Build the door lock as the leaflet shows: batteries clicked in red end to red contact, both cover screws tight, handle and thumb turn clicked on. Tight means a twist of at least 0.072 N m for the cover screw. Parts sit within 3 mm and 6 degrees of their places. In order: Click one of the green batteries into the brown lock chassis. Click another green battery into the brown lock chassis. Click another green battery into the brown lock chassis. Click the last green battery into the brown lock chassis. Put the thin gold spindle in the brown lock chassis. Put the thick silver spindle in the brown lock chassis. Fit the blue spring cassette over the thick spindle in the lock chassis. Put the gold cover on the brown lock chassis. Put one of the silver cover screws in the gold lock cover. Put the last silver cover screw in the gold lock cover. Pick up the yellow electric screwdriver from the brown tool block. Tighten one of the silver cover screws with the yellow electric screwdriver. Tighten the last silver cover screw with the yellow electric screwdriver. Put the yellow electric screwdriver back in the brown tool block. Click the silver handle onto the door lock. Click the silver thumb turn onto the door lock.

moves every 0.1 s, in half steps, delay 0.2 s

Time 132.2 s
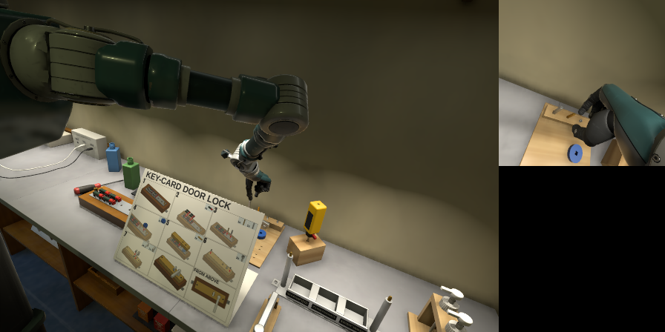C525 R519625452500600499560501580010t515529624i515564625m506544574r490540566l479539559e517522371

R513516501500486500500e497514507
R504508502e498510504
hold
hold
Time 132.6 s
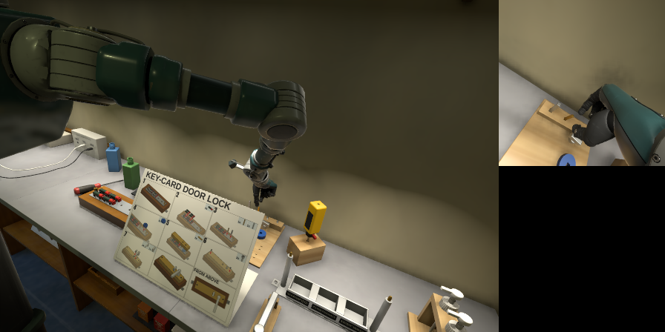C525 R524630453500600499547501588010t515529624i515564625m506544574r490540566l479539559e517524372

R498498497
R499500498
R502510506503500501500
R501520513
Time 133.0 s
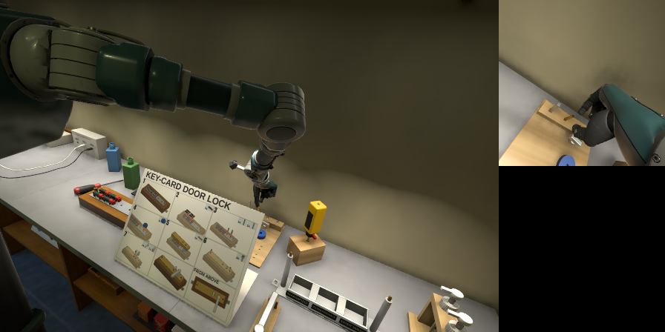C525 R524630453500600499547500588010t515529624i515564625m506544574r490540566l479539559e517524372

R503528515
R500530512
R499526506
R499520498e493524504
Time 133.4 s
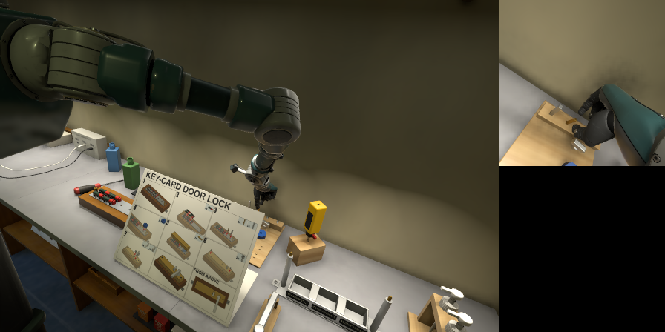C525 R525637456500600500547500588010t515529624i515564625m506544574r490540566l479539559e515529377

R498510497
hold
hold
Rt500501500i500498500
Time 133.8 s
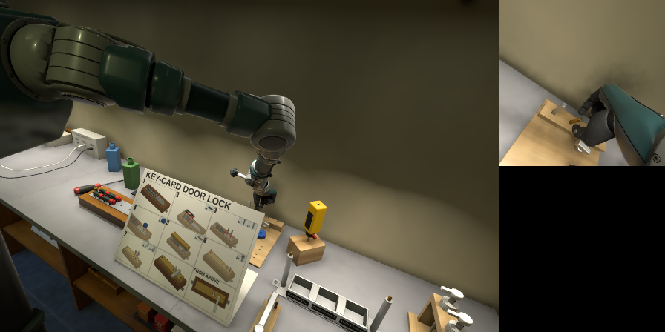C525 R525640456500600500547500588010t515529624i515564625m506544574r490540566l479539559e514531377

Rt500504500i500496500
hold
Ri500496500
Rt500503500i500496500
Ri500496500
Rt500503500i500496500
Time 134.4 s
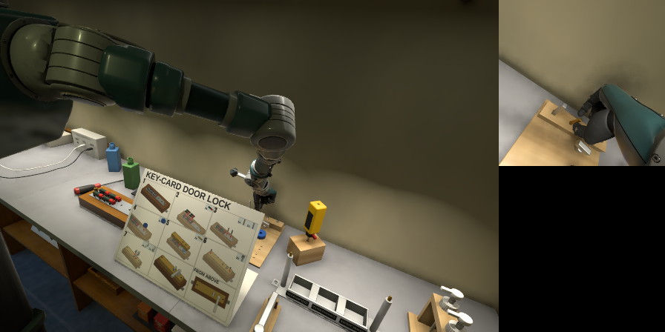C525 R525640456500600501547500588005t515533624i516561625m506544574r490540566l479539559e514531377

Rt500503500i501495500
Rt500503500i501495500
Rt500503501i501495500
Rt500502500i500497499
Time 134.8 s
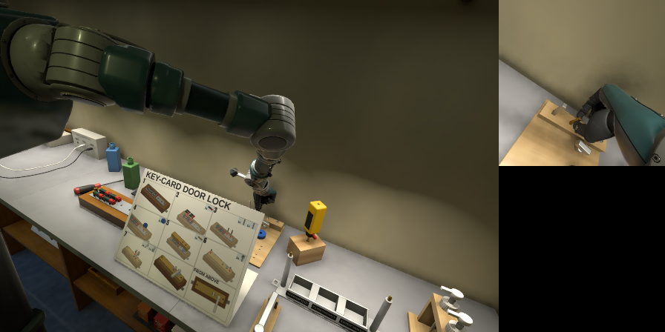C525 R525640456500600501547500588000t515536624i516556626m506544574r490540566l479539559e514531377

R498500497t501507498i501493497m500499498r500500498l500500498
Rt502511495i502489495m500500497r500500497l501500497
Rt502512495i501494496m500500497r500500497
Ri501495497m500500497r500500497l501501497
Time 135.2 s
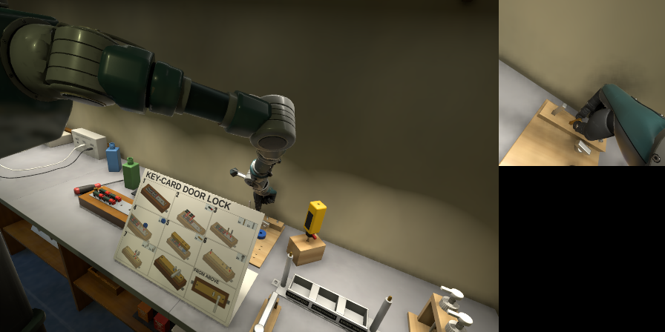C525 R525640456500600501547500588000t515536625i517551625m506544574r490540566l478539559e514531377

Rm500500497r500500497
Rt501509497i502491496m500500497r500500497l500500498
Rm500500497r500500497l500500498
hold
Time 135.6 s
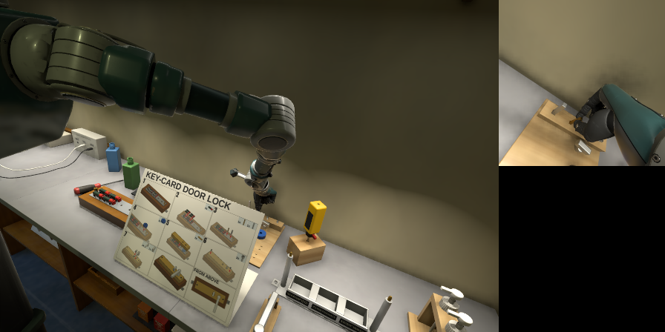C525 R525640456500600501547500588000t515538623i517554625m506544569r490540561l479540555e514532377

R497494499m500500497r500501497l500501498
R497478499
R496462498499502498500m500500497l500501498
R488448496499504498500
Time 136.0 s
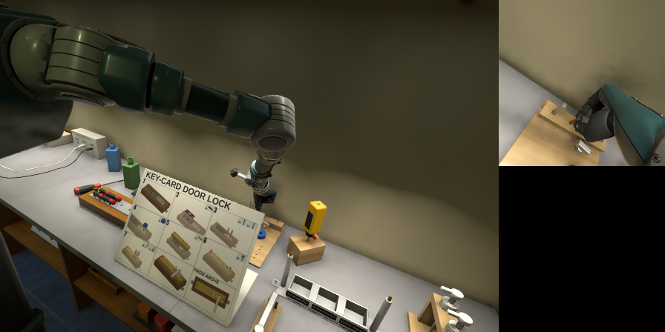C525 R525639456500600501547500588000t515537623i517553625m506544566r490540558l479540553e514531377

R475442495500508500500t502509497m500501498r500501499l500501499
R454436494500516500500
R433430495500522500500
R423426495499524498500r499502499
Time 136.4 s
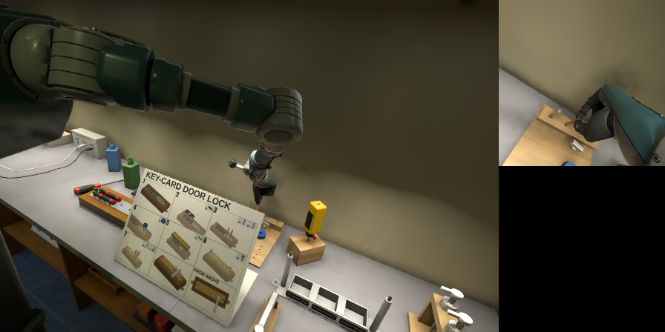C525 R523629456500600500550499587000t515537623i517553625m506544563r490541557l478541551e516526373

R421424496497526499500
R421426496498526501500
R419426495500526500500
R416430495499528498500e494490535
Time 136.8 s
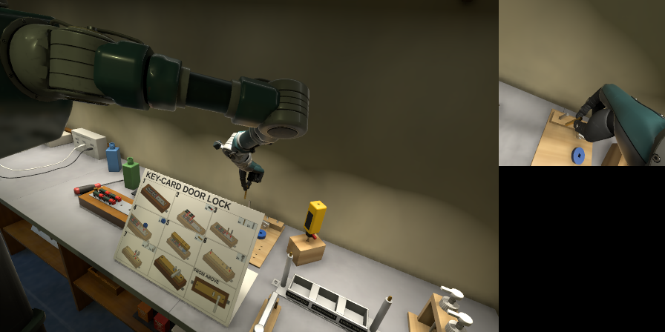C525 R508613455501600500564500577000t515537623i517553625m506545563r490543556l478542551e518522370

R411436495499528498500e489492550
R404446495499528498500e483498563
R399454494499528498500e476502574
R393466493500528500500
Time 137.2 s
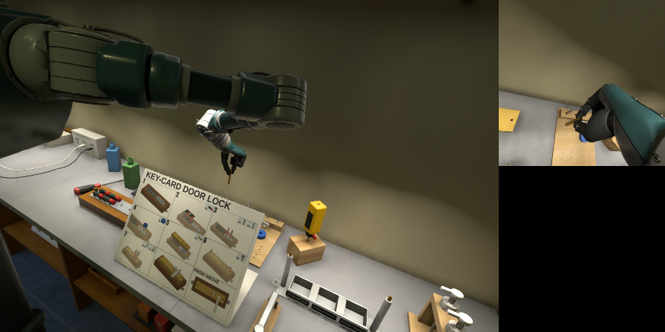C525 R488597453501600500580499560000t515537623i517553625m506545563r490543556l478542551e515520380

R390478492500528500500
R389490493497528499500
R387496494499526498500e432504605
R386498492500526500500e422480607
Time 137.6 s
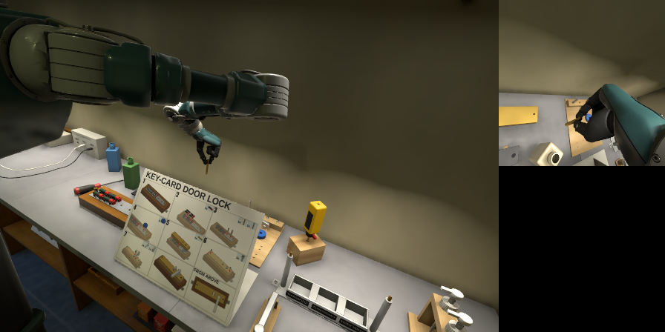C525 R469591452501600500590499544000t515537623i517553625m506545563r490543556l478542551e509522394

R389498493500526500500e411470602
R389498490499526498500e401470594
R391498489499526498500e395464584
R392498491500526500500e386460573
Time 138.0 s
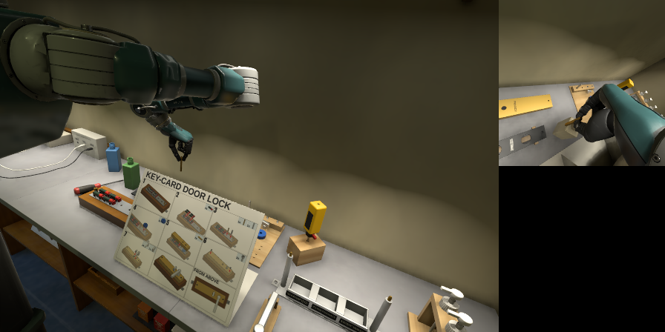C525 R445590450502600499597499526000t515537623i517553625m506545563r490543556l478542551e492520417

R390498492500526500500e387464561
R390498492500526500500
R392502491500528500500
R395514491500530500500e391504527
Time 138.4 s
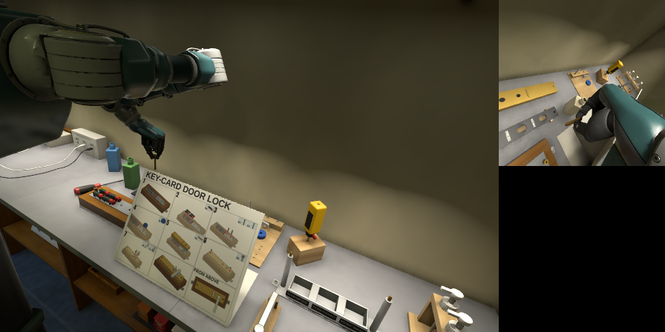C525 R419590448503600498600497504000t515537623i517553625m506545563r490543556l478542551e462513436

R399528491502530499500e398522518
R412550492502532499500e427586501
R432576491500532500500e453628485
R462592493500530500500e470632472
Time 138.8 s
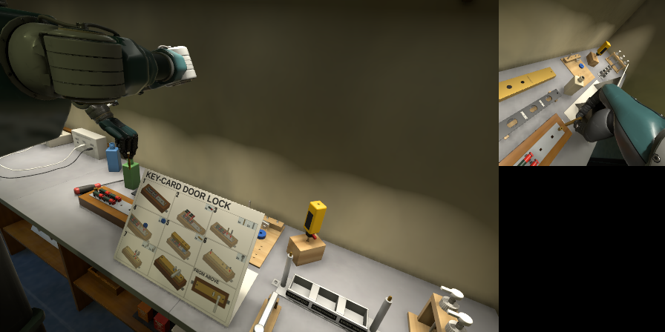C525 R396595447503600498598496481000t515537623i517553625m506545563r490543556l478542551e441522439

R487602494502528499500e483620463
R500598496502524499500t503509497e487590465
R502586496502520499500e487566468
R502566499503516501500e490552473
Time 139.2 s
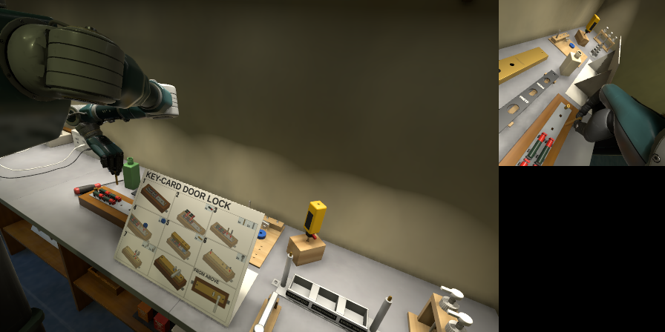C525 R389615446504600496591495459000t515537623i517553625m506545563r490543556l478542551e435547432

R502544499503510501500e491536482
R501522497
hold
hold
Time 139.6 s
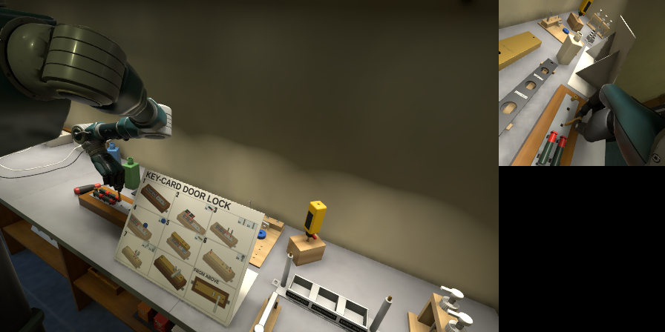C525 R389628446503600496586495450000t516537624i517553625m506545563r490543556l478542551e433555428

hold
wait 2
R500504500
R502508499497500499500
R502510499
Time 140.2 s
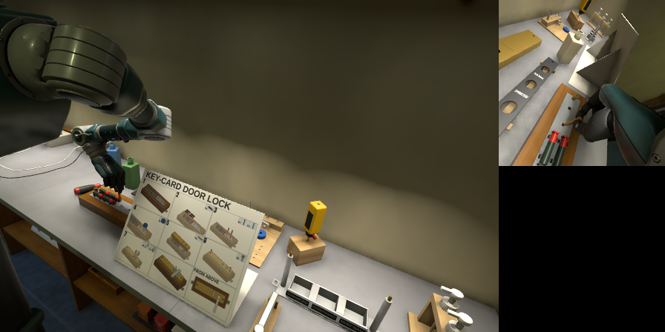C525 R389628446503600497587496450000t516537624i517553625m506545563r490543556l478542551e433555428

R502510499497498499500
R502510499
R499510498
R499510498
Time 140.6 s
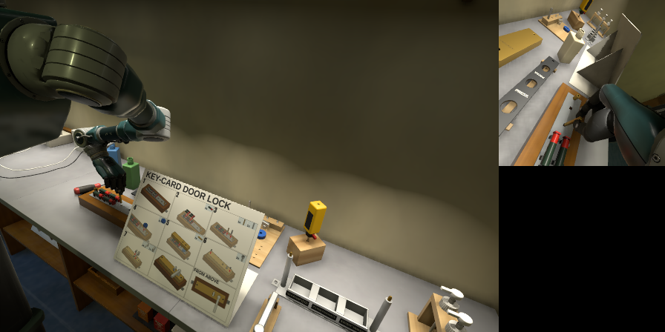C525 R390630446503600495587495451000t516537624i517553625m506545563r490543556l478542551e432556428

R499510498
R499510498e496512493
R499510498e496514491
R498512497e495512492
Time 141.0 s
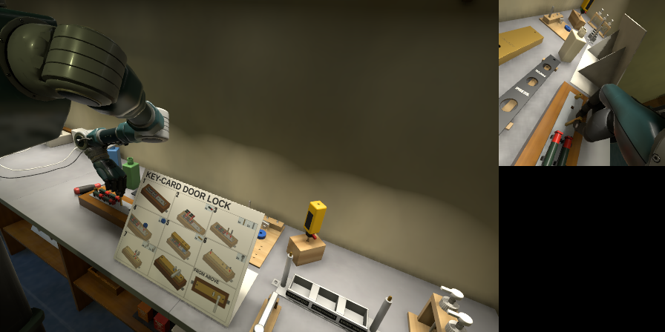C525 R390633446503600495587494451000t517537624i517553625m506545563r490543556l478542551e431557427

R499510498e496510493
R499510498e496510493
R501512497
R499512498
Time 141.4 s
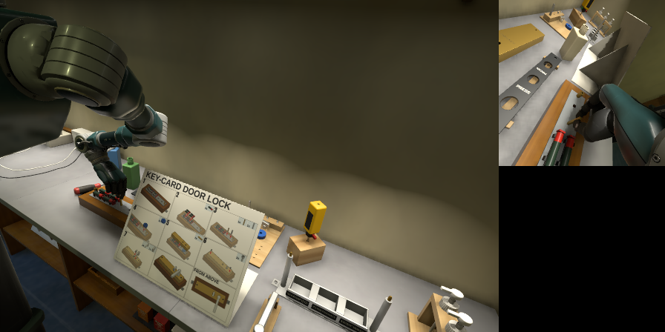C525 R390635446503600495587494451000t517537624i517553625m506545563r490543556l478542551e431559425

R499508498
hold
hold
Rt501508497i501492497
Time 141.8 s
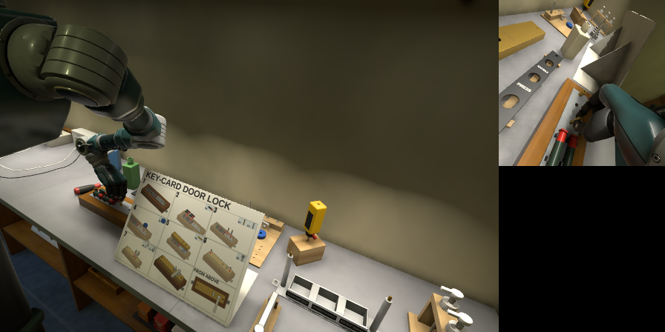C525 R390637446503600495587494451000t517537624i517553625m506545563r490543556l478542551e430561425

Rt500503499i500497499
R499500498t500499500i500501500
Ri500501500
Rt500498500i500502500
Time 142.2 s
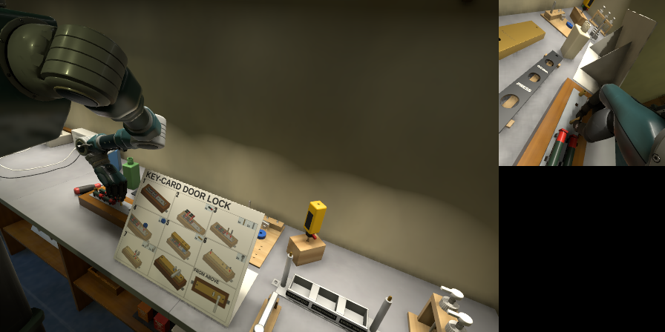C525 R390637446503600495587495451000t516536624i517554625m506545563r490543556l478542551e430561425

Rt501498500i500502500
Rt501496500i500503500
Rt500497500i499505500m500500502r500499502l500499501
Rt499499500i499505500m500497504r501496503l501497503
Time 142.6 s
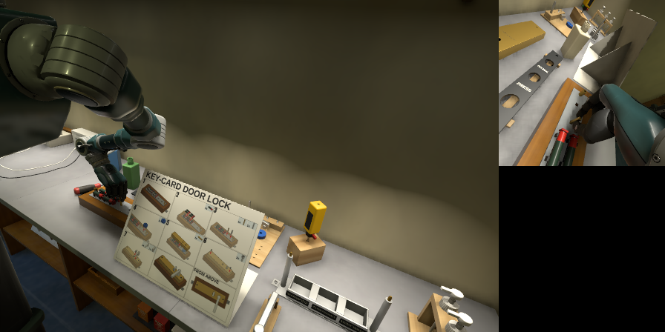C525 R390638446503600495587494451002t517534624i517556625m506545563r490543556l478542551e430561425

Rt499500500i499504500m500500505r500499505l500499504
R499498498i499502500m500498505r500499504l500499503
R502480499498498501500t499499501m500500507r500500506l501499506
R507458503498496501500t499497501i499503500
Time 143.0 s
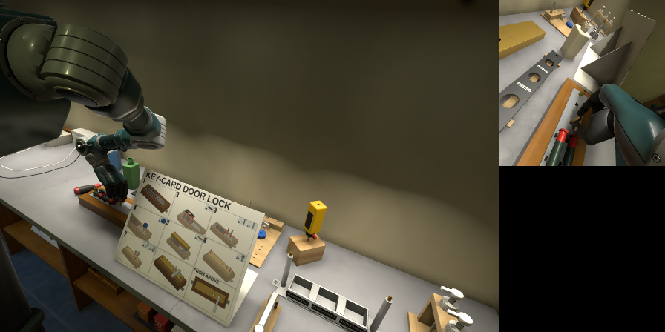C525 R390638446503600495587494451006t516532624i516562625m506544567r490541560l478540554e430561425

R532454513499488503500t499496500m500501504r500500504
R566464524499474503500
R588470534499466503500t500499500e576438530
R596474536499464503500e575418532
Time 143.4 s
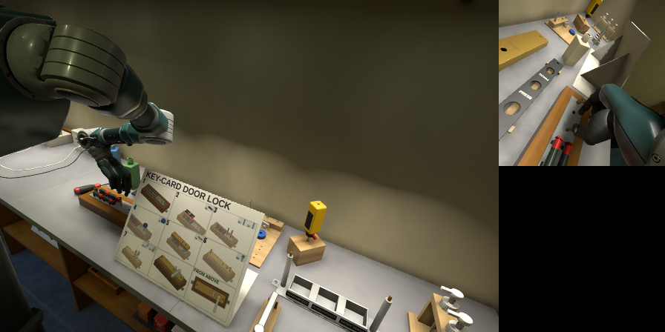C525 R395630448502600494590496458010t515529624i515565625m506543574r490540565l479539559e435557427

R599476532498464501500
R597480526500464500500
R598486520501462502500
R602490518499462503500
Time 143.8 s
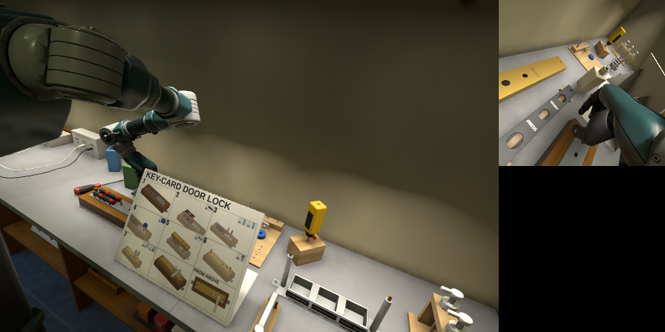C525 R419624456502600495599497487011t515529624i515565625m507544574r490540566l479539559e458541431

R602492515498462501500
R603494512500462500500e588470463
R602498511501464502500
R602498508501464502500
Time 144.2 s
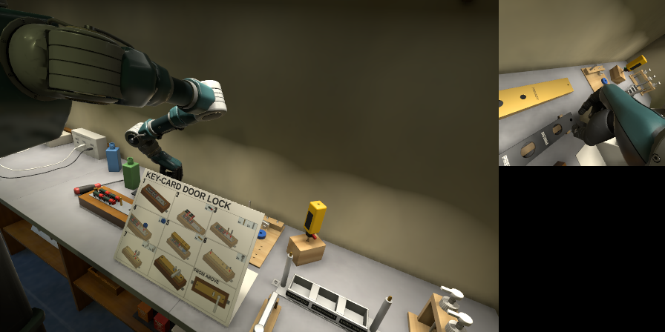C525 R441623460502600496599499517011t515529624i515565625m507544574r490540566l479539559e477532426

R604498507501462502500
R604500507501462502500
R605500504503464501500
R604500502503464501500
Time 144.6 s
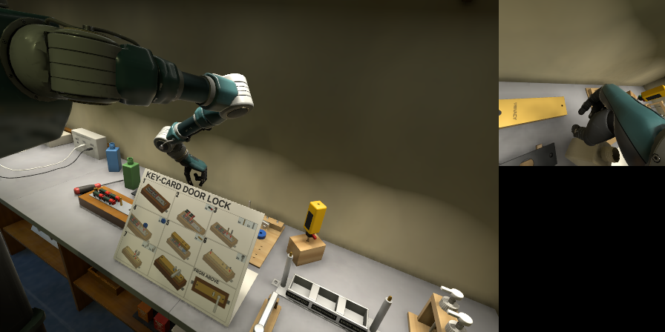C525 R465623462501600497590501544011t515529624i515565625m507544574r490540566l479539559e494525414

R603504498501462502500e563490417
R603508493500462500500e557502411
R604510488500464500500e548508412
R602510485501464502500e540506415
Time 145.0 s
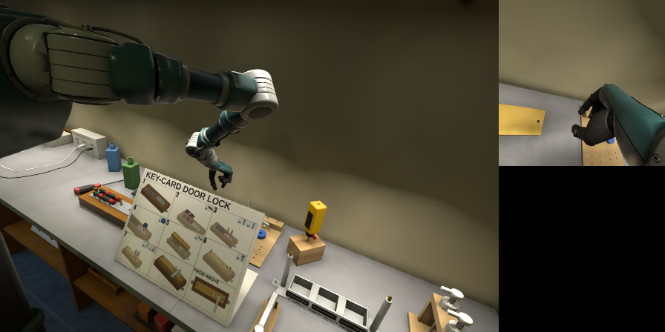C525 R485624463501600498576501564011t515529624i515565625m507544574r490540566l479539559e505522402

R595512482503466501500e532508420
R586512483503468501500e521508437
R567510486501476502500e512508456
R544504491501484502500e508506471
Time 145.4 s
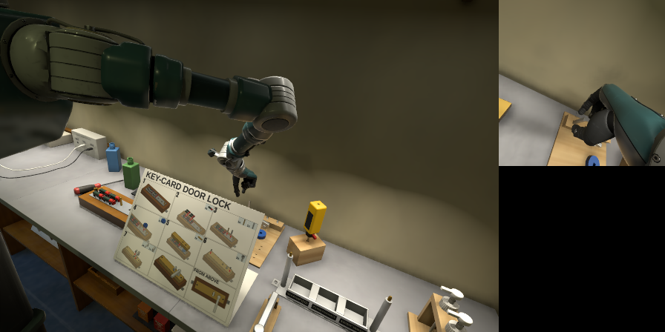C525 R509627460501600499554500584011t515529624i515565625m507544574r490540566l479539559e515523380

R520502494503492501500
R506498498502498499500
R499498498
R496498498500500500500
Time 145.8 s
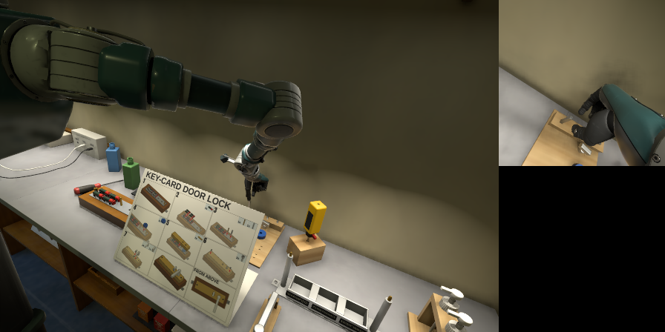C525 R515628459500600500547500588011t515529624i515565625m507544574r490540566l479539559e516524376

hold
R499500498
R497514507
R495534515
R494540513
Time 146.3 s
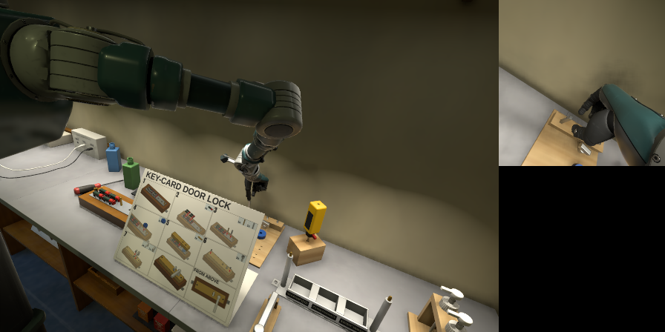C525 R515628459500600500547500588011t515529624i515565625m507544574r490540566l479539559e516524376

R496536505
R497520499
R498506497
hold
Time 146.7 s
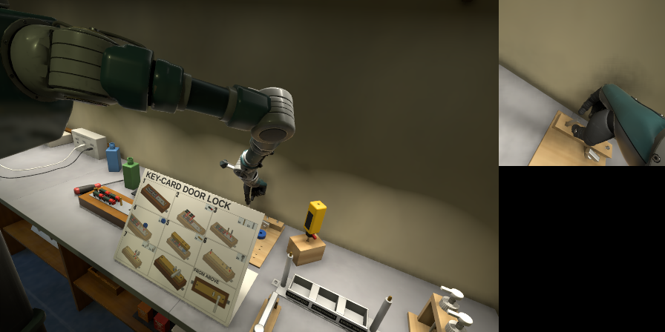C525 R515636461500600499547500588011t515529624i515565625m507544574r490540566l479539559e513530382

Rt500502500i500499500
Rt500505500i500495500
Rt500505500
Rt500505500i501495500
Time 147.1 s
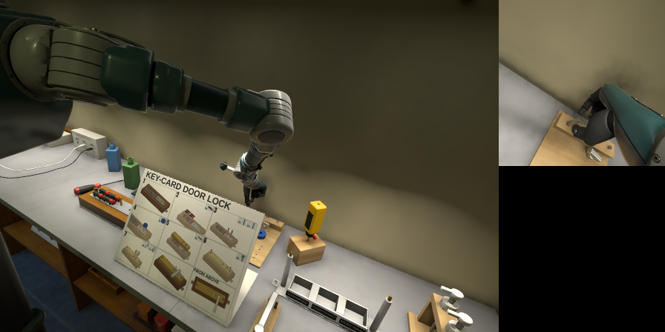C525 R515637461500600500547500588010t515529624i515565625m507544574r490540566l479539559e513530382

Rt500505500i501495500
Rt500504500i501495500
Rt500505500i500495500
Rt500501500i500498500
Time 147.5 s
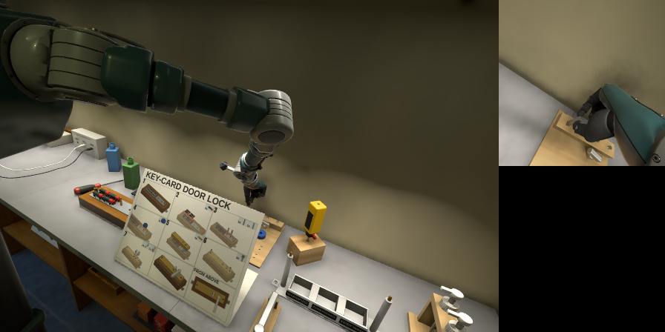C525 R515637461500600500547500588001t515535625i516559626m506544574r490540566l479539559e513530382

Rt501505498i501495498
Rt501509496i502491496m500500497r500500497l500500498
Rt501512496i502489496l501500497
Rm500500497r500500497
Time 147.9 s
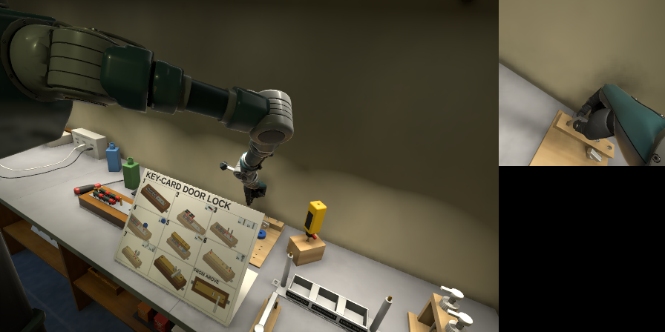C525 R515637461500600500547500588000t515537625i516556626m506544574r490540566l479539559e513530382

Rm500500497r500500497l501501497
Rm500500497
Rm500500497r500500497l500500498
Rm500500497r500500497l500500498
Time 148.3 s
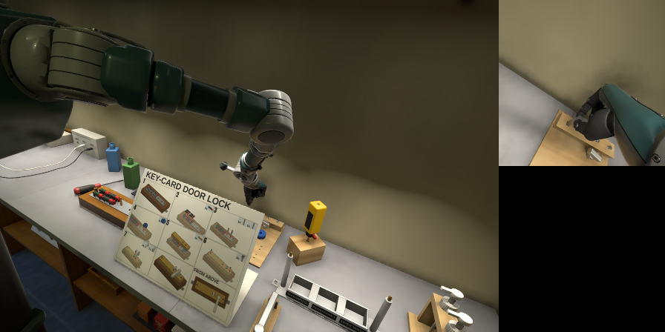C525 R515637461500600500547500588000t515538624i517556625m507544570r490540562l479539556e513530382

R499484498
R496464498501500502500m500500497r500501497l500501498
R486454500501504502500
R471456499500510500500
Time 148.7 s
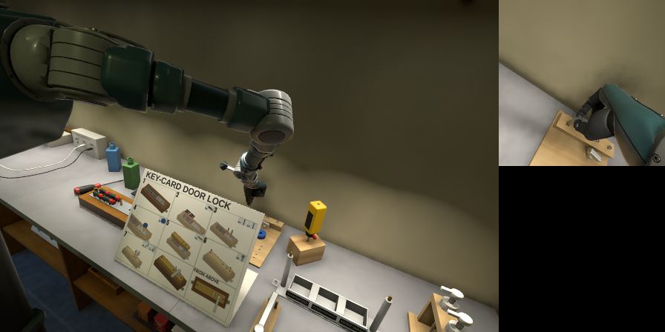C525 R515636461500600500547500588000t515538624i517556626m507544566r490540559l479539553e513529381

R445464507501520497500m500501498r499501499l500501499
R421472510501530497500
R407476510500536500500e483508544
R404478507500538500500r500501499l500501499
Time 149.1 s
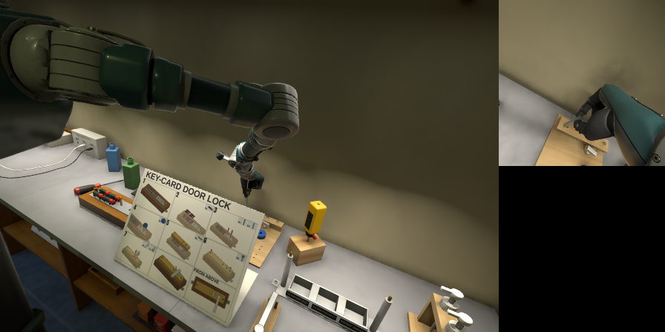C525 R507626462500600501557499582000t515538624i517556626m507545564r490542557l478541551e514526381

R404480502499536498500
R404484498499536498500
R402488496502538499500
R402494492501538497500
